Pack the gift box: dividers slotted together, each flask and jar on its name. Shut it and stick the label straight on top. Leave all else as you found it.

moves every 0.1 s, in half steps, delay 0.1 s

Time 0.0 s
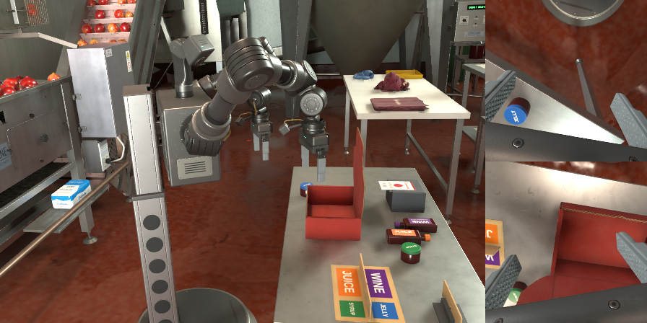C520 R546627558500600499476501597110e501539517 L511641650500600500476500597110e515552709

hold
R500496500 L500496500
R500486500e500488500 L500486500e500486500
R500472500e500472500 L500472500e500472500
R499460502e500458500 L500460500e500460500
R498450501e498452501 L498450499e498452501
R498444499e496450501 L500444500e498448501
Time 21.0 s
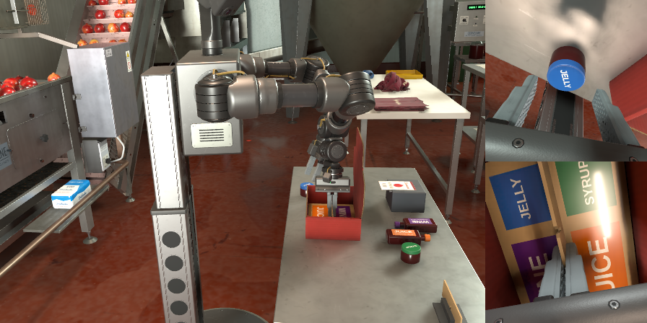C520 R566675582497598480401500515002e573568551 L556662639463593492520500402064e568571698

hold
hold
R500500500500500500517
hold
L500500500
hold
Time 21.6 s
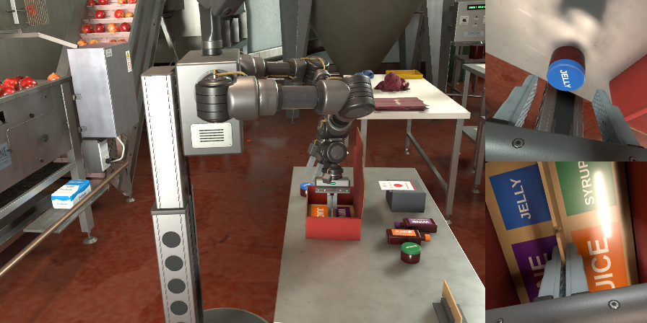C520 R566675582497598480401500515016e573568551 L556662639463593492520500402064e568571698

hold
hold
R499486502
R500460508
R501432511
R499412512501498498500
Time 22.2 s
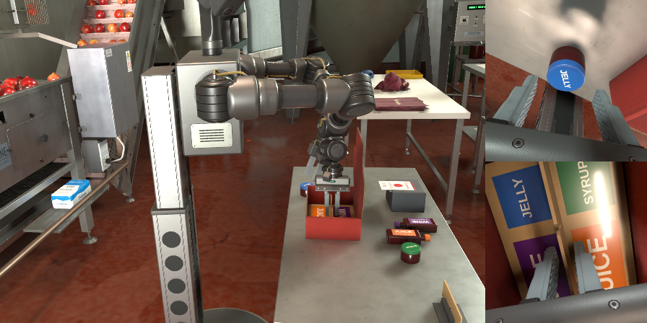C520 R566672583497598480401500515019e573566551 L556662639463593492520500402064e568571698

R492418483501498496500
R483442441504498493500e505444437
R476468400505502489500e508462407
R478482381506504487500e505472395
R482492379505506489500
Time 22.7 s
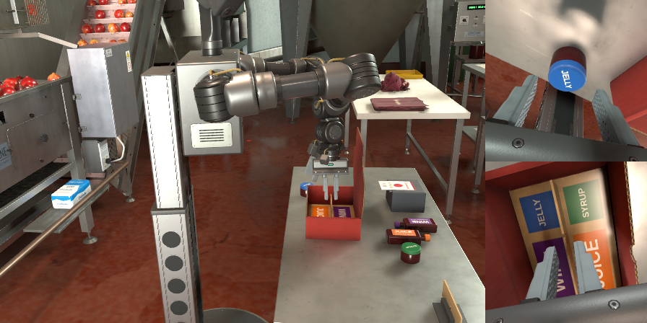C520 R563656572503598482401506515019e574551535 L556662639463593492520500402064e568571698

R486496380503508488500
R494498382503512490503
R502500382502514492500
R515504382504516495500
R526506380504518495500e452496360
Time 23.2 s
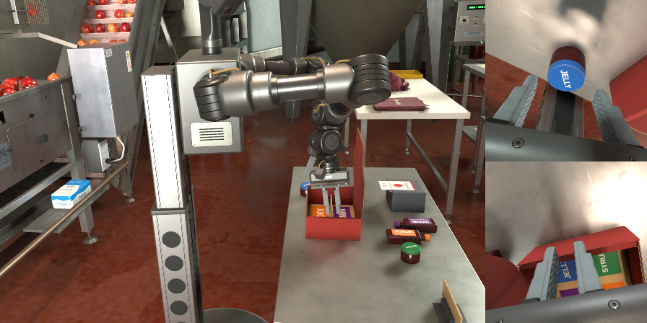C520 R561655543510598485404514523022e569551505 L556662639463593492520500402064e568571698

R539508384505516497500e438510353
R548508389504512499500e426522356
R557508396505508504500
R564508400505504504500e432522404
R570506406505500505500e444522428
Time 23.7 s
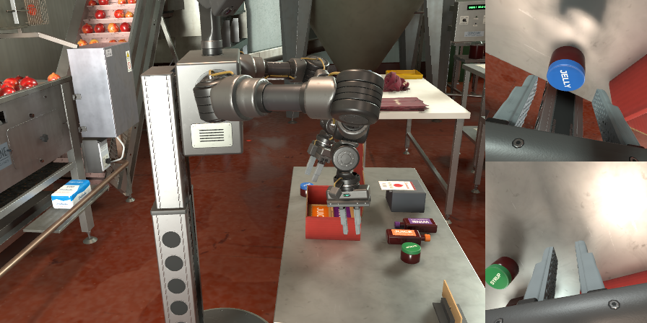C520 R571657516509599488407513534022e552555474 L556662639463593492520500402064e568571698

R574508407505496505500
R579506412505492505500
R583508413507490506500
R584506416507488506500
R583508413507486506500
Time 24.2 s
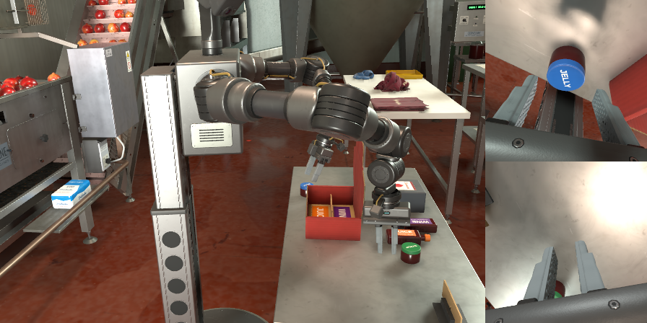C520 R589659494504600493405506530022e546558467 L556662639463593492520500402064e568571698

R584506416505484504500
R585506414505484504500
R581506421506486502500
R571506427504488501500e545538554
R553504446502490501500e537540552
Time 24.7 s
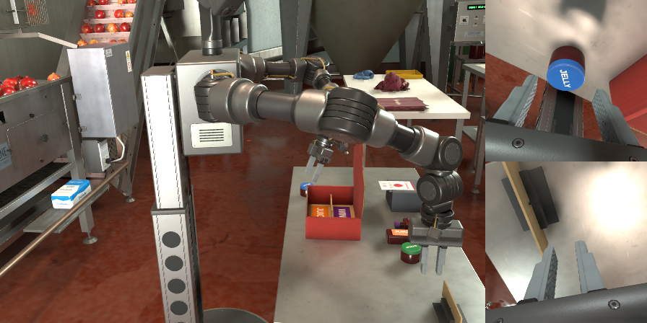C520 R608661473500600500402500519022e554563476 L556662639463593492520500402064e568571698

R527502472e522528531
Re507510512
hold
hold
hold
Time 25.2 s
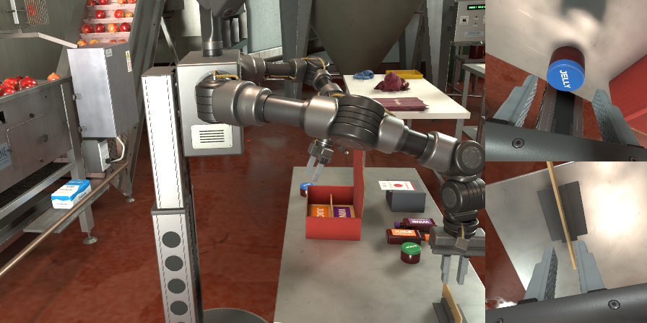C520 R613661467500600500401500516022e557567480 L556662639463593492520500402064e568571698

hold
hold
R499500502
hold
hold
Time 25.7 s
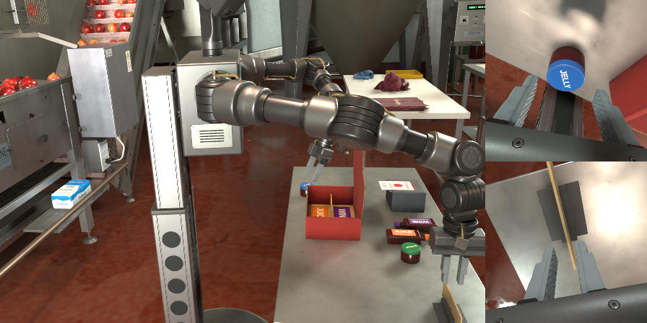C520 R613661468500600500401500516022e557567480 L556662639463593492520500402064e568571698

hold
R500518500
R498536499
R496548501
R498544499501500498500
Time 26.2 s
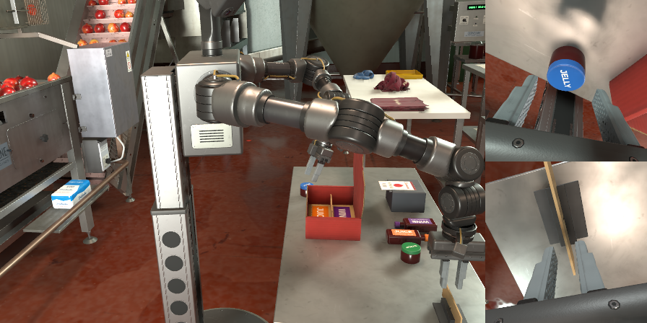C520 R613666468500600500401500516022e558569481 L556662639463593492520500402064e568571698

R500536500
R500524500
R500514500
R499508502
hold
